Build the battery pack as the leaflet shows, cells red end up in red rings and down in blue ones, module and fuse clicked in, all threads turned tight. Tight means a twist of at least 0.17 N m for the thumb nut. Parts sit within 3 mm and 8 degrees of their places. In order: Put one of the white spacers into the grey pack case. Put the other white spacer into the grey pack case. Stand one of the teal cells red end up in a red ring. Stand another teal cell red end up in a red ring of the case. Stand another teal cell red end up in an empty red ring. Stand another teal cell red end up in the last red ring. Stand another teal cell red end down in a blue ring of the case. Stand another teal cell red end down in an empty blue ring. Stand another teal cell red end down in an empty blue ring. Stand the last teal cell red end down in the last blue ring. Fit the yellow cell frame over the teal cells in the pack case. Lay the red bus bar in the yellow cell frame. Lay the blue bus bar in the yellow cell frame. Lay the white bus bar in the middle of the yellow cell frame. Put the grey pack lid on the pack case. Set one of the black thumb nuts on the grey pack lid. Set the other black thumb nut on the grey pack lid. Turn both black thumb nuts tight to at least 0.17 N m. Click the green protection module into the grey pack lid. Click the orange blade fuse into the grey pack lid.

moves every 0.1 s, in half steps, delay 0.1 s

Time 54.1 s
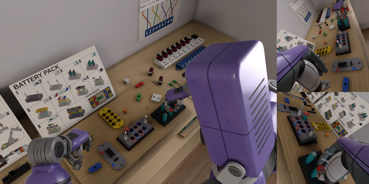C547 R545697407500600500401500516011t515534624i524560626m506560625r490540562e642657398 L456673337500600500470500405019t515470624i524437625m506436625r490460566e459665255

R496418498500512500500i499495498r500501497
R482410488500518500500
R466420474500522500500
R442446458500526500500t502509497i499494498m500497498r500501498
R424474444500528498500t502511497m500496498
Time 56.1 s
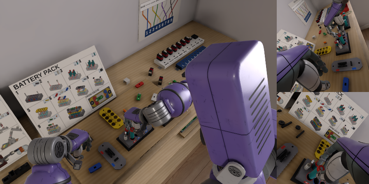C547 R499687371500600500429500571011t516534625i524560626m506559625r490543556e570653405 L456673337500600500470500405019t515470624i524437625m506436625r490460566e459665255

Rm500498499
hold
R502504500498500500500
R502510502t502509497m500497499
R502510502498500500500
R500508500i498494498
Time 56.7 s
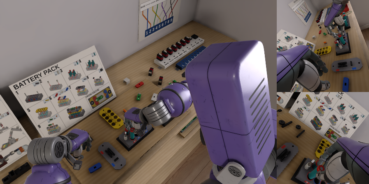C547 R499688371500600499429501571011t516534624i524560626m506559625r490543556e571655405 L456673337500600500470500405019t515470624i524437625m506436625r490460566e459665255

R500508500
R500510500i498493498
R500510500t501510498
R500510500t501510497
R500512500
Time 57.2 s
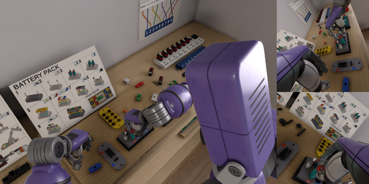C547 R499691371500600499429501571011t516534625i524560626m506559625r490543556e572656405 L456673337500600500470500405019t515470624i524437625m506436625r490460566e459665255

R500512500
R500512500
R500512500
R500512500
R500510500
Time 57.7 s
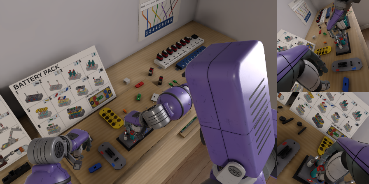C547 R499694371500600499429501571011t516534624i524560626m506559625r490543556e572657405 L456673337500600500470500405019t515470624i524437625m506436625r490460566e459665255

R502510500
R502510500t501508498i499494498
R500508500t500503499i500498499m500499499
Rt500499500i500501500m500501500
Rt500499500m500502500
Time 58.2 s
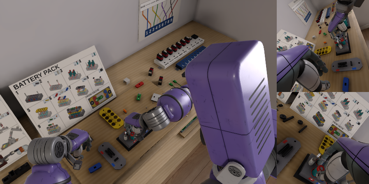C547 R499696371500600499430501571011t516533624i524560626m506559625r490543556e573659404 L456673337500600500470500405019t515470624i524437625m506436625r490460566e459665255

Rt500498500i500502500m500503500
Rt500498500i500503500m500503500
Rt500498500m500504501
hold
R500498500m500503501
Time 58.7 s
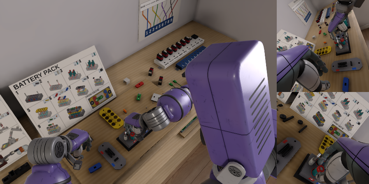C547 R499696371500600499430501571018t515530625i524564626m506562625r490543556e573659404 L456673337500600500470500405019t515470624i524437625m506436625r490460566e459665255

R500486500m500503501
R502470502t500498500i500502500m500504500
R510450508500492500500t500497500i500504500m500504500r500498505e512468512
R526438520500484500500i500503500m500502500r500497506e538458522
R550448540500476500500r500498508
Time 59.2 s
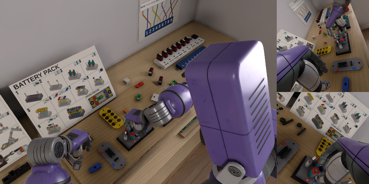C547 R501687373500600499426501567025t515527625i524567626m506567625r490541560e576653407 L456673337500600500470500405019t515470624i524437625m506436625r490460566e459665255

R572472558500474500500
R586492568500474500500r500500504
R590502570500472500500
R590506568500472500500
R588506568500472500500e650474476
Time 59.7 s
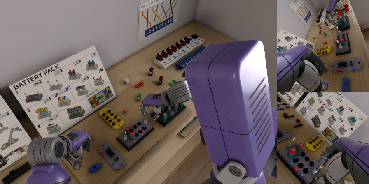C547 R520684388500600499413500549026t515527625i524568626m506567625r490540566e604651411 L456673337500600500470500405019t515470624i524437625m506436625r490460566e459665255

R588508570500472500500e642464464
R590508572500472500500
R586506568500474500500
R580504562500476500500
R564506550500480500500
